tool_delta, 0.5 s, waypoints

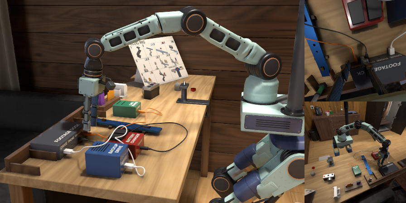R -233 438 1120, -12 99 4, -26 1 -96, 40. Base. Camera 506, 0 30 95, 100 1 0

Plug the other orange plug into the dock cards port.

R502496443500500500500
